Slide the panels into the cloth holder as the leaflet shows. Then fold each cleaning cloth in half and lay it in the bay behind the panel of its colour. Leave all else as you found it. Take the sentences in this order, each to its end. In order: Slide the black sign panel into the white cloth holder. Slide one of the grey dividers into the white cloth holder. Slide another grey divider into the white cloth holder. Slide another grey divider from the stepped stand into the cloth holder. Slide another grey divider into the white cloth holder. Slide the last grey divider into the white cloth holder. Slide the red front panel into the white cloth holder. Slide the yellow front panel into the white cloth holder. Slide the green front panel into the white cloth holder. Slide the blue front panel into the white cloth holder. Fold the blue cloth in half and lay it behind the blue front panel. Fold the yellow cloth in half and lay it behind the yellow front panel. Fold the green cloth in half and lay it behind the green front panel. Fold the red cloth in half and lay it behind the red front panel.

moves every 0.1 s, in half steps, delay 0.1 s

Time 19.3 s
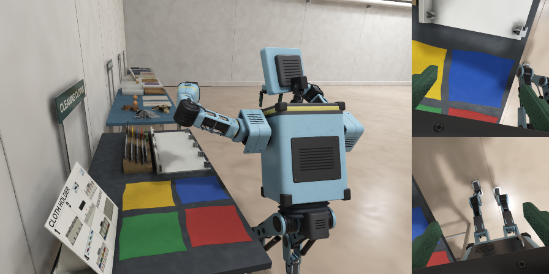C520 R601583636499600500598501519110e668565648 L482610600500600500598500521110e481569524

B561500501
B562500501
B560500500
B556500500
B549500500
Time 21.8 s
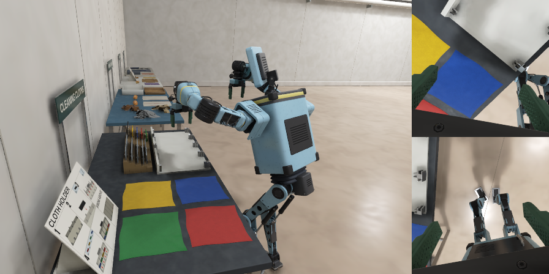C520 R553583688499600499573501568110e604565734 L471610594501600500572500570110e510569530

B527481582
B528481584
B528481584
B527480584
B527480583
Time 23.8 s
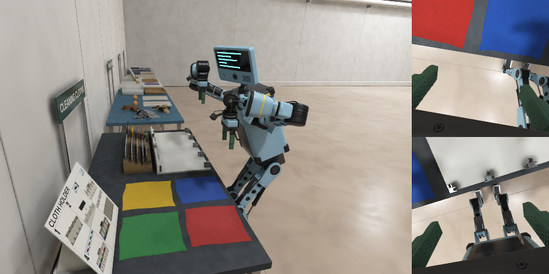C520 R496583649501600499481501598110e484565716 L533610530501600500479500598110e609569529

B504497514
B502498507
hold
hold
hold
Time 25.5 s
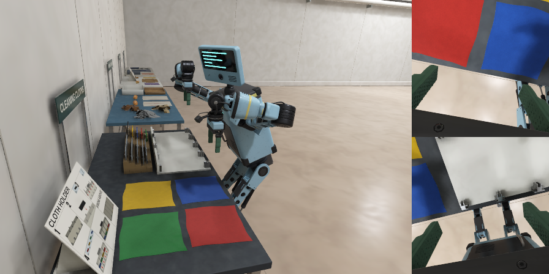C520 R468583634501600499478501598110e454565702 L508610517501600500476500597110e584569518

B548509501
B538507501
B525504500
B510502500
hold
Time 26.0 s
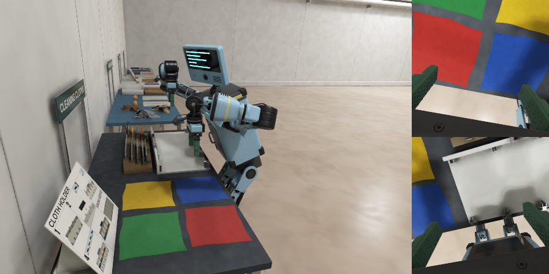C520 R450584626501600499478501598110e437565694 L491610509501600501476500597110e567569511

hold
hold
hold
hold
hold
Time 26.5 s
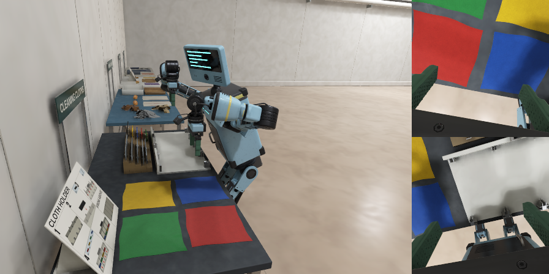C520 R452583627501600499478501597110e438565694 L492610509501600500476500597110e568569511

hold
hold
hold
R496504501500504500500
R491510505500510500500e500494517
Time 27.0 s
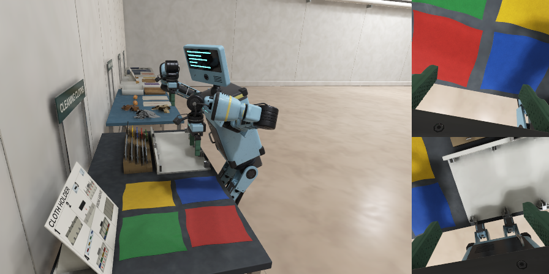C520 R452584627501600499479501598110e438565694 L493610509501600500476500597110e568569511

R484518509500520500500e502484528
R478522512500528500500e503482535
R474526516500532500500e503484538
R474528516500532500500e506480536
R474528516500534500500e506482533
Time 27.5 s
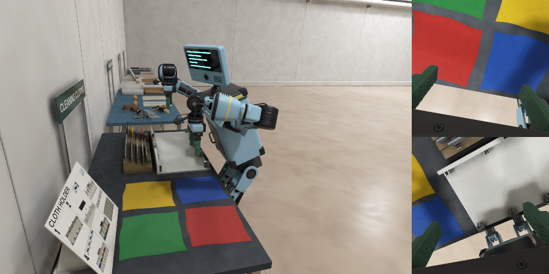C520 R446590630500600499504501600110e439560703 L493610509501600500476500597110e568569511

R474528516500534500500e501496527
R471528516500534500500e497506523
R473528515500534500500
R473528515500532500500
R474530516500532500500
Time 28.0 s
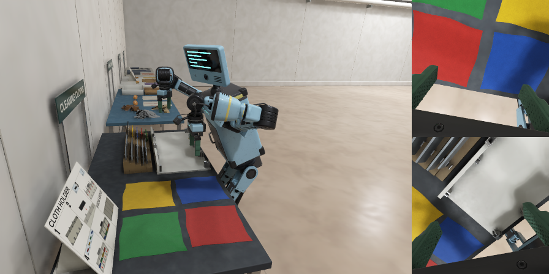C520 R439598635500600499536501593110e438561710 L493610509501600500476500597110e568569511

R474528516501534501500
R473528515501534501500
R473528515500532500500
R474528516500532500500
R474528516500534500500
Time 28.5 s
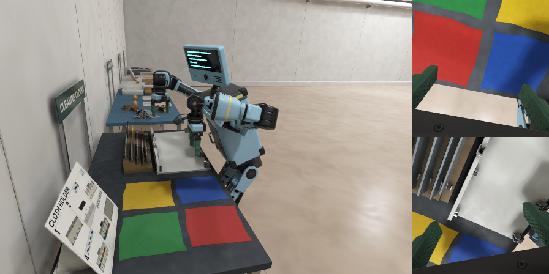C520 R431606639500600499566500575110e437565715 L493610509501600500476500597110e568569511

R473528515500534500500
R473530515500534500500e500504514
R474528516501532501500
R474528516501532501500
R473528515500534500500
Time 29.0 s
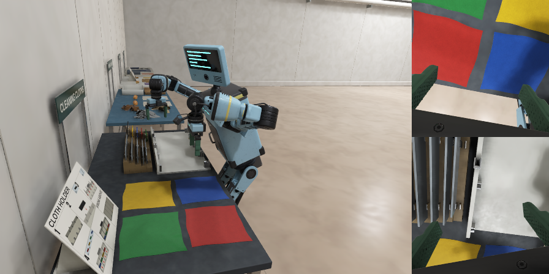C520 R424614643500600500585500553110e436567719 L493610509501600500476500597110e568569511

R473528515500532500500
R476526515500530500500
R483518511500522500500
R489512505500514500500
hold
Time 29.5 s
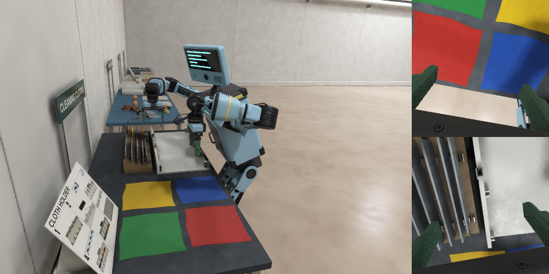C520 R418620647500600500595500531110e436570721 L493610509501600500476500597110e568569511

R499502501
hold
hold
R490500507
R477502516500502500500
R457506533
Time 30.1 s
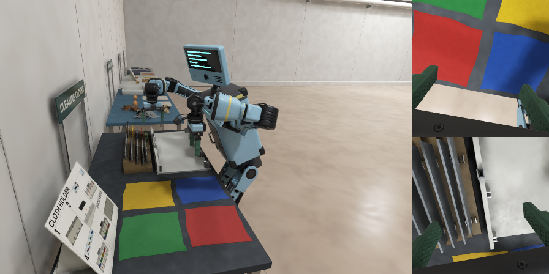C520 R417620648500600500595500531110e436571722 L493610509501600500476500597110e568569511

R439508544
R429508551500502500500
R426508553
R426508553501502501500e501508516
R426508553501504501500e503504511
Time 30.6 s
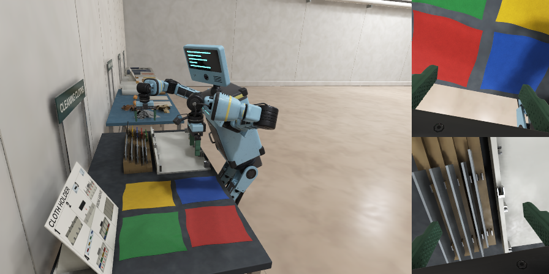C520 R399622661501600500596500529110e436574728 L493610509501600500476500597110e568569511

R426508553
R426510553
R426508553499502501500
R426506553
R431508552501502501500
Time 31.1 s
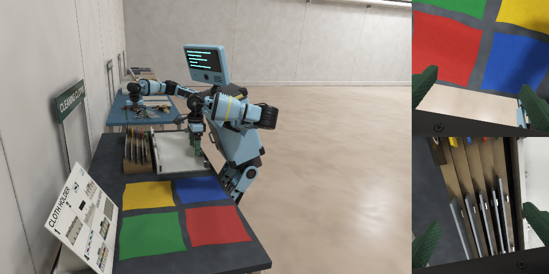C520 R379624676500600499596500527110e435578728 L493610509501600500476500597110e568569511

R435508548501502501500
R450506534501502501500
R468502522
R487500510
R496500501
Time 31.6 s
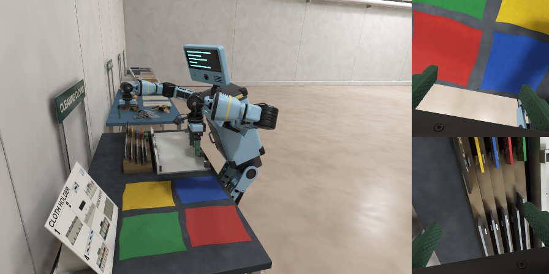C520 R366625686500600500597500526110e433580722 L493610509501600500476500597110e568569511

hold
hold
hold
R498504507500502500460
R494508517500502500460
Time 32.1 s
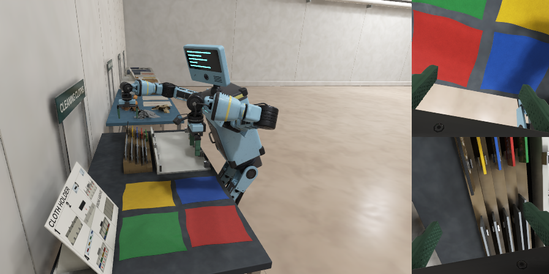C520 R366625686499600500597500526107e433580722 L493610509501600500476500597110e568569511

R488516531500500500460
R483522541500500500460
R480526549499500499460
R480526552499500499467
R479528550
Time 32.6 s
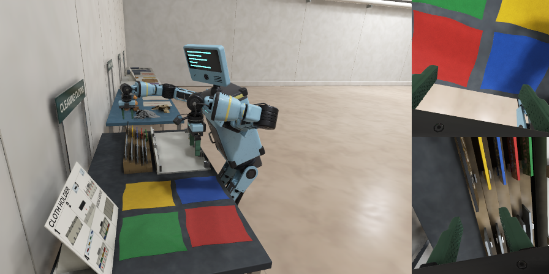C520 R362631696500600500597500525035e433584725 L493610509501600500476500597110e568569511

R479528550
R480528549
R482532548
R482538542
R485546534
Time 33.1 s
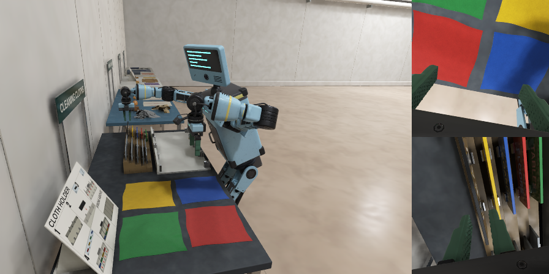C520 R356640711500600499597500525024e432589723 L493610509501600500476500597110e568569511

R491554520
R496558510
R498558504
R500554500
R500540500
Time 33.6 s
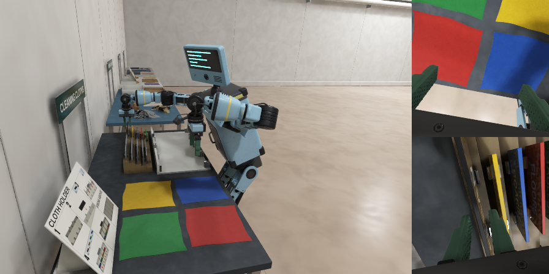C520 R355656714500600500597500525024e431598722 L493610509501600500476500597110e568569511

R499524499
R499512499
hold
R500500500
hold
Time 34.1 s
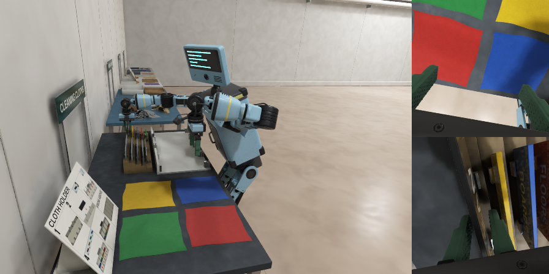C520 R355659713500600500597500525024e431599721 L493610509501600500476500597110e568569511

hold
R500500500500502500476
hold
hold
hold
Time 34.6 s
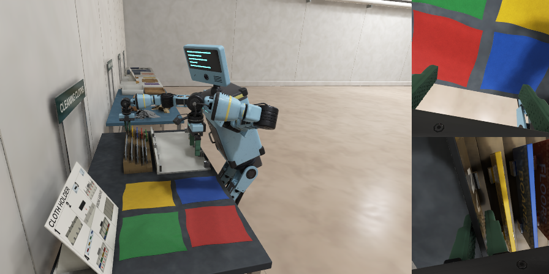C520 R354659714500600500597500524006e431599721 L493610509501600500476500597110e568569511

hold
hold
R500490500
R500476500
R500456500
R503440500
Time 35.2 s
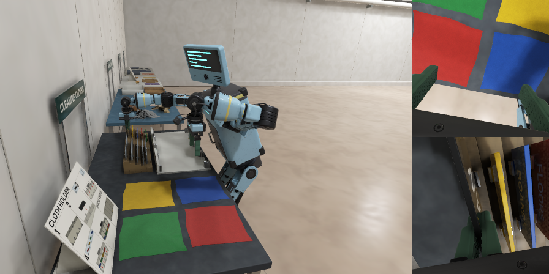C520 R354654714500600500597500524005e431597722 L492610509501600500476500597110e568569511

R507432496
R514434492
R530452485
R544472477e522470567
R556488472
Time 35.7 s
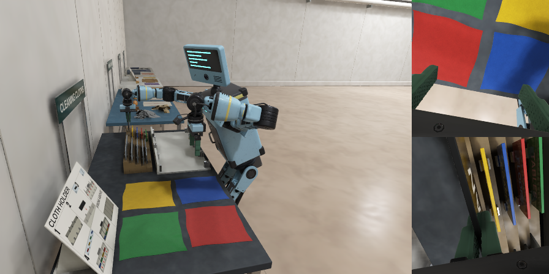C520 R361640710500600500597500524005e434588733 L493610509501600500476500597110e568569511

R562496466
R565502463
R565502463
R563502465
R563500465499498499500
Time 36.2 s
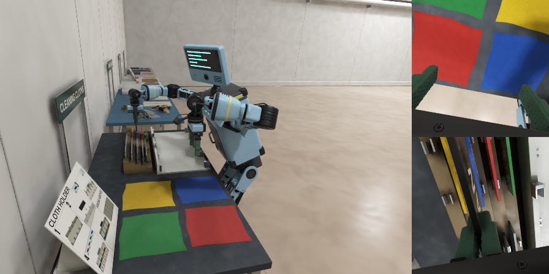C520 R378640701500600500597500524005e440585746 L493610509501600500476500597110e568569511

R565500463
R565502463
R563502465
R563500465
R563500465e507488507
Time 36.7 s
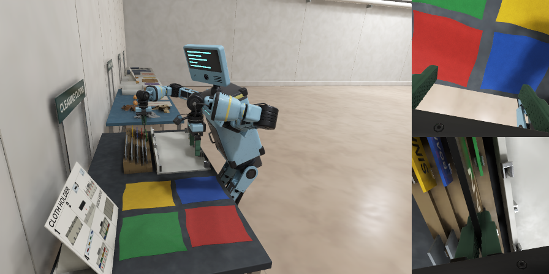C520 R395640691500600500597500525005e443585751 L493610509501600500476500597110e568569511

R563502465
R562508466500500500500
R559520469
R542536477
R522552488
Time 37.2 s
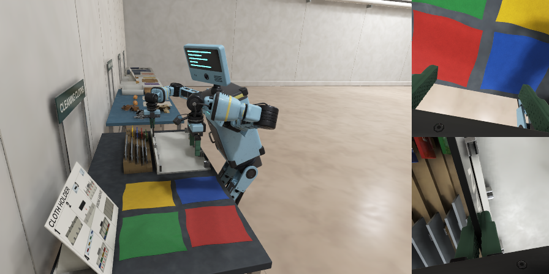C520 R411646682500600500597500525005e443585752 L493610509501600500476500597110e568569511

R509550495
R501536499
R500518500
hold
R500500500
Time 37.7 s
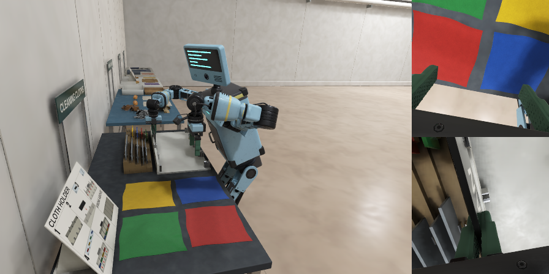C520 R411653681500600500597500525005e443588751 L493610509501600500476500597110e568569511

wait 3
R500500500
R499502499
R497504500499500501500
R497504500
R497504500
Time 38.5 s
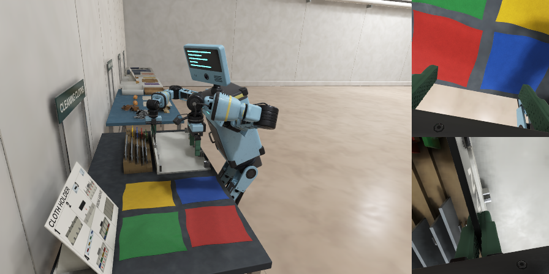C520 R411654681499600499597501525005e443589751 L493610509501600500476500597110e568569511

hold
R499502499
hold
R500502500
R500502500
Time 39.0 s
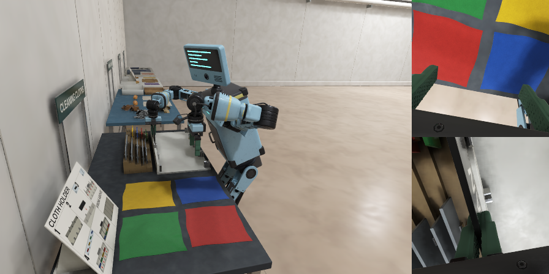C520 R411654681499600499597501525005e442589751 L493610509501600500476500597110e568569511

R500502500
R500502500
R500504500
hold
R500504500
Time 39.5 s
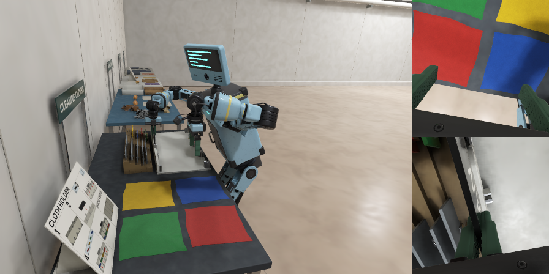C520 R410655681499600499597501525005e442590751 L493610509501600500476500597110e568569511

R500504500
R500504500
R501506501
R501510501
R500498500
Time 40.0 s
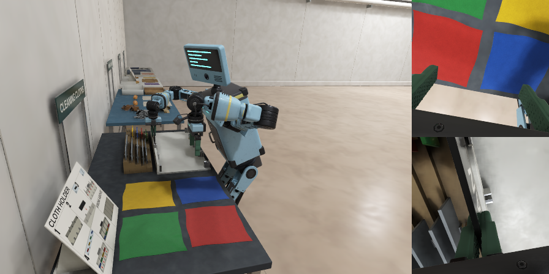C520 R411656681499600497597501525005e443590752 L493610509501600500476500597110e568569511

hold
hold
hold
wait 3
R501500501
hold
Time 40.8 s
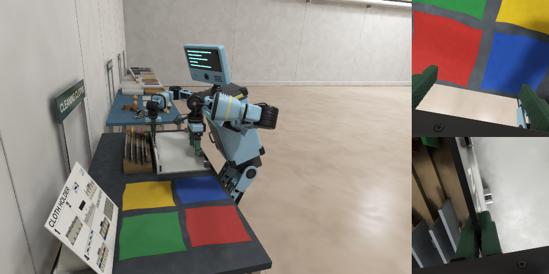C520 R411656681499600499597501525005e442590751 L493610509501600500476500597110e568569511

R500500503
R500500503
hold
R500502500
hold
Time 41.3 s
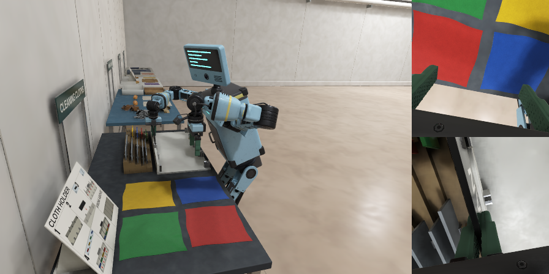C520 R411656682499600499597501525005e443590751 L493610509501600500476500597110e568569511

R500502500
R500502500
R500504500
R500504500
R500504500
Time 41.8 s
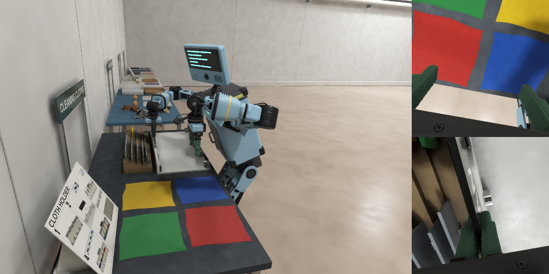C520 R411657682499600499597501525005e442590751 L493610509501600500476500597110e568569511

R500506500
R501508499
R501508499
R500510500
R500510500
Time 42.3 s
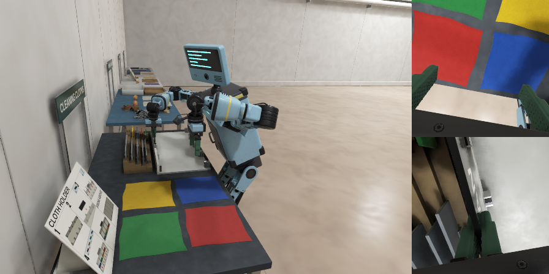C520 R411659681499600499597501525005e442591751 L493610509501600500476500597110e568569511

R500510500
R500508500
R500506500
R500504500
R500504500
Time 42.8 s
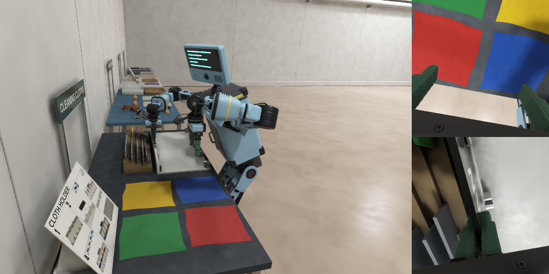C520 R411661681499600499597501525005e442592751 L493610509501600500476500597110e568569511

R500504500
hold
R500504500
hold
R500500500500500500500
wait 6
R500504500
R500506500
hold
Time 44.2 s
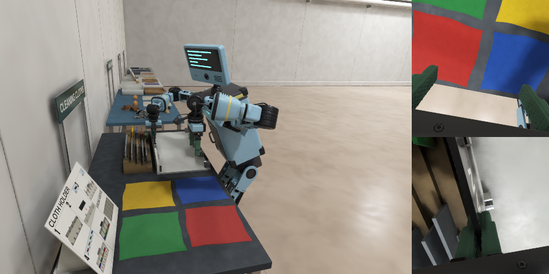C520 R411662681499600500597501525005e442593751 L493610509501600500476500597110e568569511

R500508500
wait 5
R500500500
hold
hold
hold
R500500500500500500519
